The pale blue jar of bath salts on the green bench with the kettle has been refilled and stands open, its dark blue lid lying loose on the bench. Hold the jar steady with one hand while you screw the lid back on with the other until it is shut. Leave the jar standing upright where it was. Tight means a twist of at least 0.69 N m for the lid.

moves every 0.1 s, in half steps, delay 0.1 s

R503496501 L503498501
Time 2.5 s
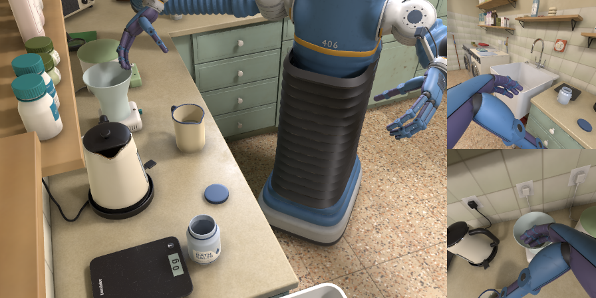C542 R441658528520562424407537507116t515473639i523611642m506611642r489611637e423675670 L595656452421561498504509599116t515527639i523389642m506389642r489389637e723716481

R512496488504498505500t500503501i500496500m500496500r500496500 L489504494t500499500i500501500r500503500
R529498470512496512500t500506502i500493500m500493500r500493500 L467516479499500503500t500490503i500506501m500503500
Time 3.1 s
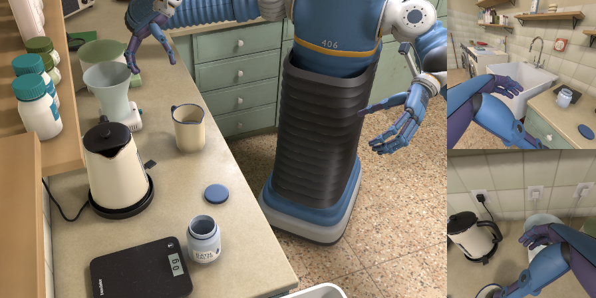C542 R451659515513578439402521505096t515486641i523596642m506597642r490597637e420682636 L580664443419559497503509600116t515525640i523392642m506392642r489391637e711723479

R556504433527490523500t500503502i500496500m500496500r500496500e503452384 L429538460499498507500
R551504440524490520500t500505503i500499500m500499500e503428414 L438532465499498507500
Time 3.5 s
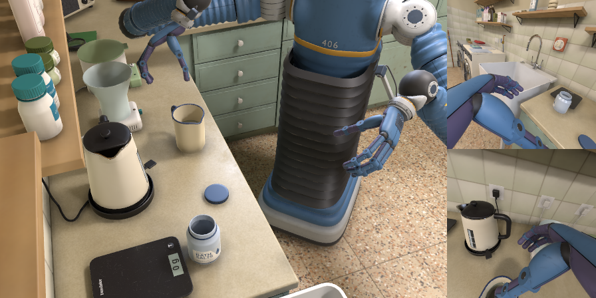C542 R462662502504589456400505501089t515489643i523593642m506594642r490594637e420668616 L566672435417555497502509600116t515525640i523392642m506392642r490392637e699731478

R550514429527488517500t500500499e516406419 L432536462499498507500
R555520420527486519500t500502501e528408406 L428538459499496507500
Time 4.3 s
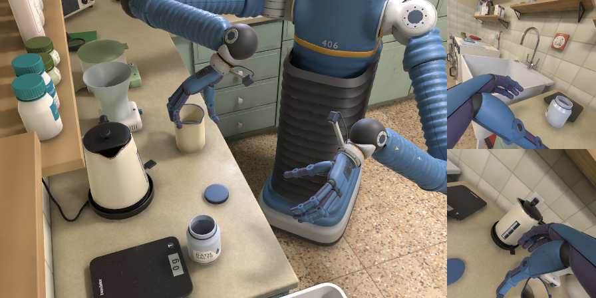C542 R483676470490599492404488476088t515490641i523593642m506594642r490594637e434635581 L535689418411546494499510600116t515525640i523392642m506392642r490392637e676741479

R542562419514470496500e540502431 L420546464498496512500e426532520
R536574431508466492500 L420546469499494513500e426532525
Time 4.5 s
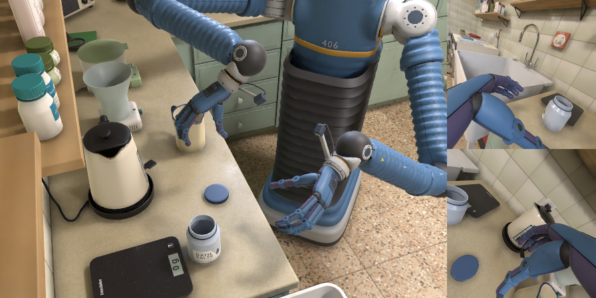C542 R489685459491600499408491463089t515490641i523593642m506594642r490594637e442629569 L524696413409542493497510599116t515525640i523392642m506392642r489392637e664747482

R529578444502464490500 L419546473499494513500
R519574464498470490500 L428538483498496512500
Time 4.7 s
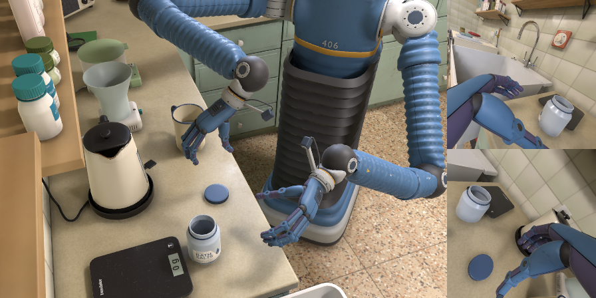C542 R491691454493600500411494454089t515490641i523593642m506594642r490594637e443631567 L518700410408538492495510599116t515525640i523392642m506392642r490392637e660748484

R512564482497478493500 L443532489
R507542495496488495500 L467518494
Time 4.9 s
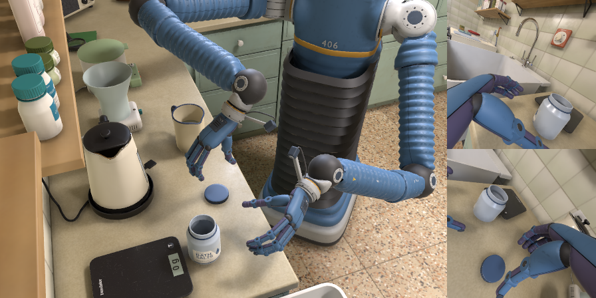C542 R493700450496600499417497444089t515490641i523593642m506594642r490594637e443638565 L509705408407535491494510599116t515525640i523392642m506392642r489392637e651752487

L488504498
R503498501
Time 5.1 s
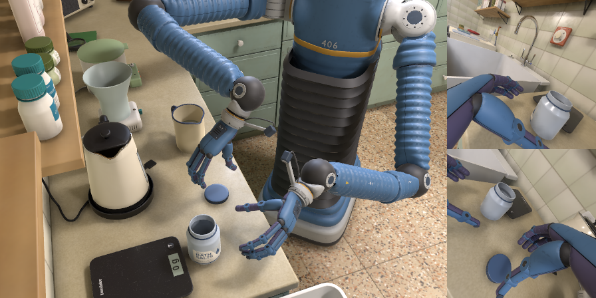C542 R493703450497600499418497442089t515490641i523593642m506594642r490594637e442640566 L507706408407535491494510599116t515525640i523392642m506392642r489392637e649752487

hold
hold
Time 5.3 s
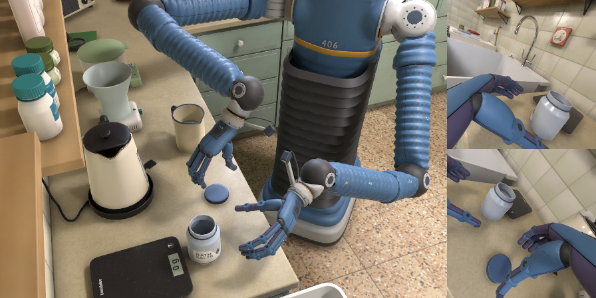C542 R494703450497600498418497443089t515490641i523593642m506594642r490594637e442640566 L507706408407535490494510599116t515525640i523392642m506392642r490392637e649752487

hold
hold
R503494503 L503492501
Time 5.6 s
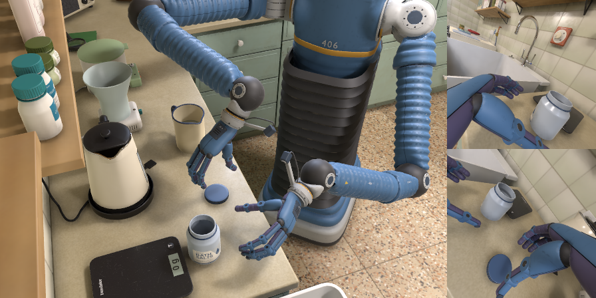C542 R493703450497600498418497443089t515490641i523593642m506594642r490594637e442640566 L507706408407535490494510599116t515525640i523392642m506392642r490392637e649752488

hold
hold
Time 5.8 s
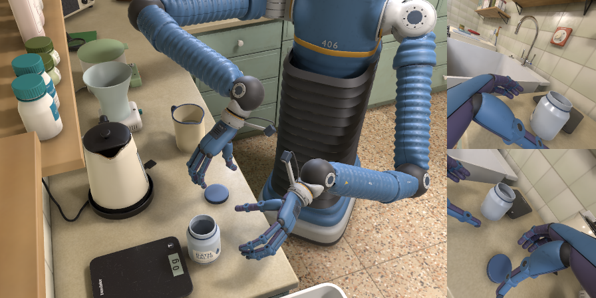C542 R494703450497600498418497443089t515490641i523593642m506594642r490594637e442640566 L507705408407535490493510599116t515525640i523392642m506392642r490392637e649752487

hold
R496516502 L476504499
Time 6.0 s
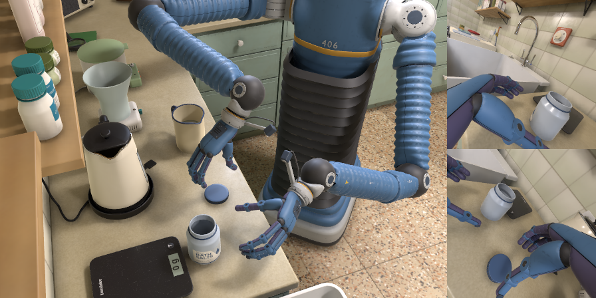C542 R494702450497600498418497443089t515490641i523593642m506594642r490594637e442640566 L507705408407535490493510599116t515525640i523392642m506392642r490392637e649752487

R493534503 L450512499
R493548503 L428518498e438496507
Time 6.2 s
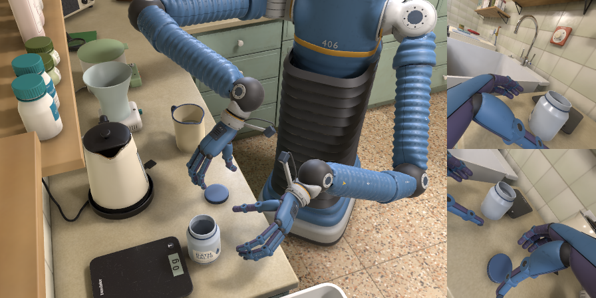C542 R493705450497600498418497443089t515490641i523593642m506594642r490594637e442640566 L504706407407535491494510599116t515525640i523392642m506392642r490392637e647752487

R496548502 L420520497e436490503
R498540501 L426520499e452478490
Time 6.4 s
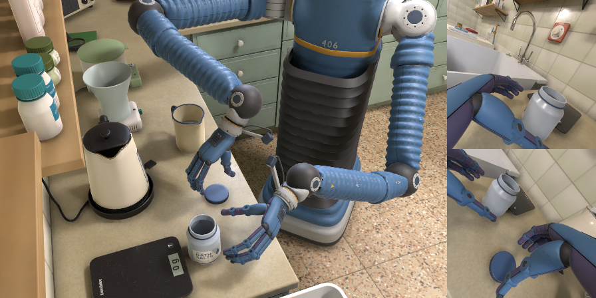C542 R492711450498600498418497443089t515490641i523593642m506594642r490594637e441643566 L496709407407535491494510599116t515525640i523392642m506392642r490392637e641751488

R499534503t500502500i500498500m500498500r500498500 L437520500t500499501i500501500m500502500r500502500e464476487
R503524503i500499500m500499500r500496500 L454512500t500496502i500504500m500505500r500505500e467484494
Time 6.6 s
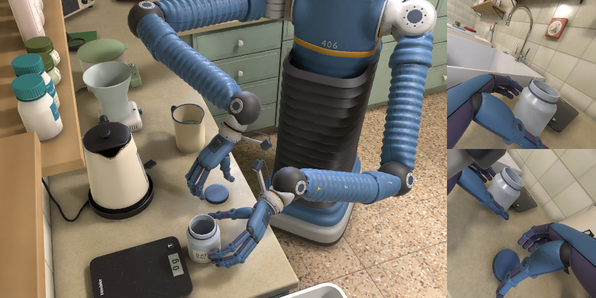C542 R492716450498600498418497443088t515490641i523593642m506593642r490594637e441646566 L487712406407535490494510599116t515524640i523392642m506392642r490392637e634748486

R503516501t500511503i500494500m500497500 L468510501t500495502i500504500m500505500r500505500e469494504
R503512501t500501500i500499500m500499500r500499500 L478504500t500496501i500504500m500505500r500504500e476498504
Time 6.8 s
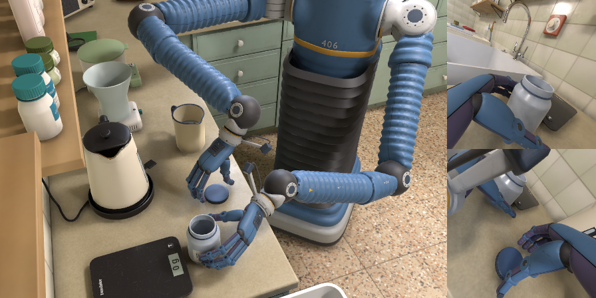C542 R492718450497600498418497443085t515492641i523592642m506592642r490591637e441647565 L483713406407535490494510599111t515522641i523395642m506395642r490395637e632748486

R503510501t500503501i500498500m500499500r500499500 L485502500t500496501i500502500m500501500e480498504
Rt500516503i499490500m500494500 L494502500t500483504i499509501m500504500e488498503
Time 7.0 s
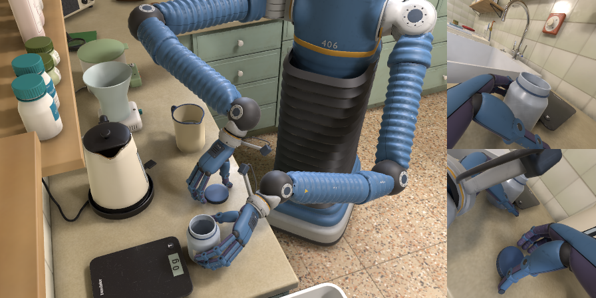C542 R492719450497600498418497443080t515495643i523590642m506591642r490590637e441648565 L481714406407535491494510599106t515519642i523397642m506398642r490397637e630747487

Rt501532504i499482498m500490498 L500496500t500500499i500502500m500501500e494498500
Rt501531504i499483498m500490499 Lt500492501i500505500m500504500e496500500
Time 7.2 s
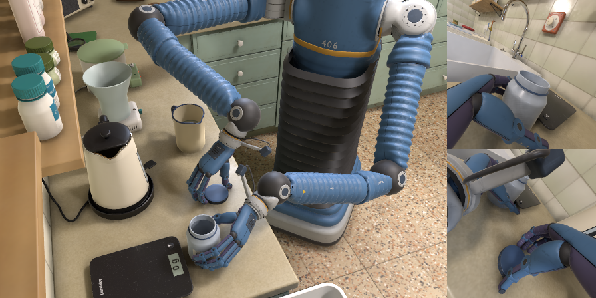C542 R492720450498600498418497443069t515502644i522584642m506588642r490590637e441648565 L480714406407535490494510599095t515510644i522402643m506399642r490398637e629747487

Rt500491497i501502500m500501500r500497500 Lt500508497i501499499m500502500r500502500
Rt501488496i500502500m500501501 L501496502501500502500t500502499i500503500m500505500r500505500
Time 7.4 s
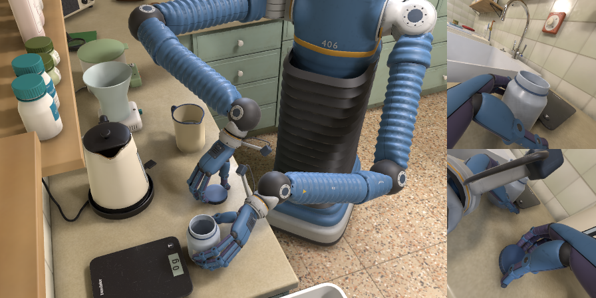C542 R492719450498600498418497443064t514505645i523584642m506585642r490590637e441648565 L480715406407535490494510599094t515511643i523402643m506401642r490398637e629747487

Rt501488496i500502500 Lt500501501i500505500m500507500r500508500
Rt501493497 Lt500495501i500509500m500509500r500510500
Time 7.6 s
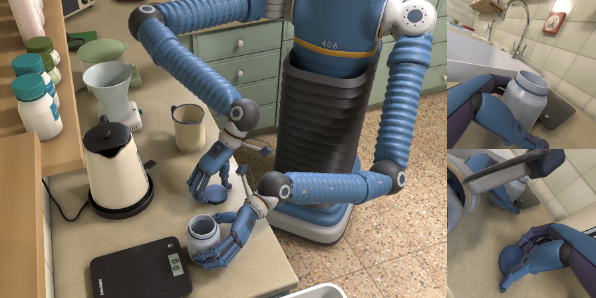C542 R492720450498600498418497443075t515496642i523586642m506586642r490587637e441648565 L480715406407535491493510599094t515514642i523405642m506405642r490403637e629748487

R503496501t500495498 Lt500491500i500511500m500510500r500511500
Lt500489499i500511500m500498500r500498500
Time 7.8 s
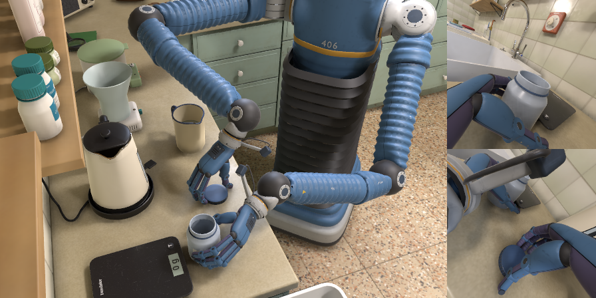C542 R492720450498600498418497443076t516496642i523586642m506586642r490587637e441648565 L480715406407534491493510599086t515511643i523410642m506409642r490408637e629748487

Lt500496499i500510500r500495500
Rt500497499 Lt500496498i500500499
